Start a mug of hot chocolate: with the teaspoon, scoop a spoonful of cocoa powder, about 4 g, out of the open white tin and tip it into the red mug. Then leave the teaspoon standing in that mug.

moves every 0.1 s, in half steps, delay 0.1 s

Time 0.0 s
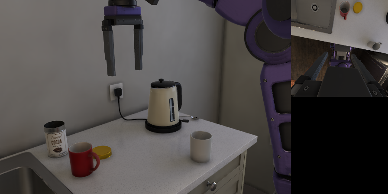C516 R488527400500600500565500576080e555505361

hold
R504506504502500501500
R512514513503502504497
R526526529508504506500
R538540548513506511500
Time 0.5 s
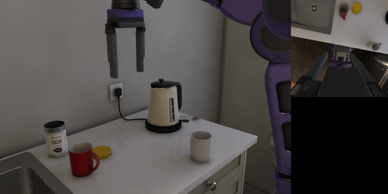C516 R489530402498600501566500575077e557504360

R550548561514508512500
R556548572514508512495
R554546576514506512500
R554542580513504509497
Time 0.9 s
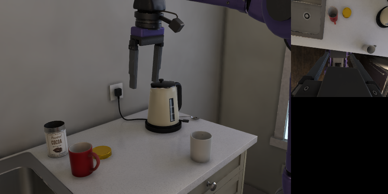C516 R500540416490599512570498571072e568503354

R552536584512502508500
R550534588511500505497
R550532588509500504500
R549532589509500504497
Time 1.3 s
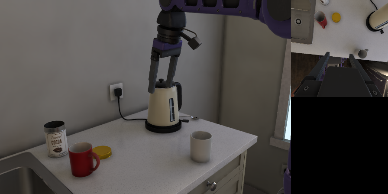C516 R510547431485597519571497570066e572503352

R549532589508500506500
R550530588508500506497
R550530588507500504500
R550530588507502504496
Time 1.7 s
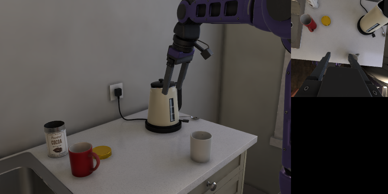C516 R522555453481595525571496570060e570503356

R549530589509502504500
R550530588509500504497
R550530588509500504500
R550530588509500504497
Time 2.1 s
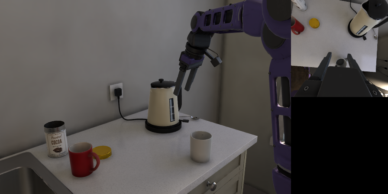C516 R533561472478593530571494570053e566504366

R550528588508500506500
R550528588508500506497
R550528588509502504500
R550528588509502504497
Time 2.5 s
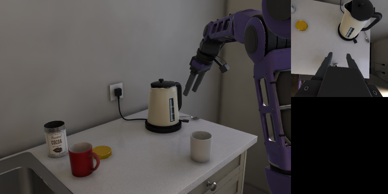C516 R544567491474590535572493569047e562508379

R550530588509500504500
R550530588509500504500
R545532585511502505500
R539540584510502507497
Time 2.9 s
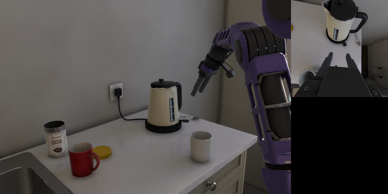C516 R555574510472587541572491569044e563515395

R530546582510502507500
R522554580513504506500
R513560576513504506500
R506566572513504506500
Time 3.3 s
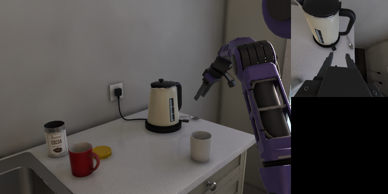C516 R561584528468582548574490566041e567524409

R502572572513504509500
R500572572513506509500
R500572572514506507500
R499570569514506507500
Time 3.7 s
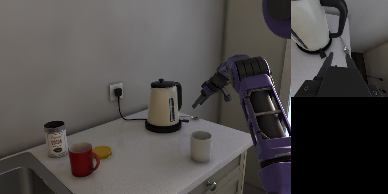C516 R562598542466576555576489563041e570536421

R502560559513506506500
R501550547511504505500
R501534534508502502500
R502522523505502503500
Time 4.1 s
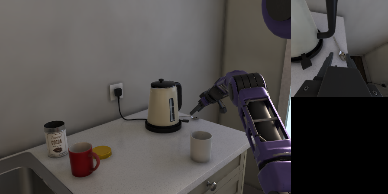C516 R562612555464569563579487560041e573549429

R498510513
hold
R500498500
hold
R500500500500500500497
